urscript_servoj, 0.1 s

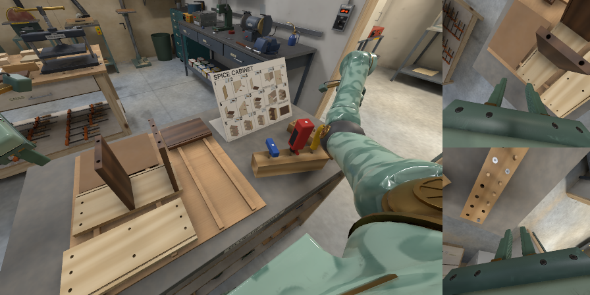R joints 57 40 41 53 13 -117 -78, 390 -768 1017, -3 -38 -93, 82 -54 20, 18. L joints 100 40 -80 102 112 -111 30, 546 183 1137, 38 0 -92, -85 -40 -35, 40. Torso joints 364. Base. Head -30 45. Camera 127 -41 1403, 61 -35 -71, -50 -87 0
servoj([0.9995, 0.6960, 0.7118, 0.9320, 0.2304, -2.0362, -1.3539]) # right
rq_move(214) # right
servoj([1.7450, 0.6983, -1.3984, 1.7806, 1.9566, -1.9374, 0.5320]) # left
rq_move(163) # left
set_torso([0.364])
set_base([0.000, 0.000, 0.0000])
set_head([-0.5247, 0.7856])

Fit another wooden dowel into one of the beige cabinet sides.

servoj([0.9194, 0.7341, 0.4817, 0.9942, 0.4148, -2.0261, -1.2462]) # right
servoj([1.7478, 0.6982, -1.3982, 1.7809, 1.9597, -1.9393, 0.5333]) # left
set_torso([0.363])
set_base([0.000, 0.000, 0.0003])
set_head([-0.5219, 0.7853])
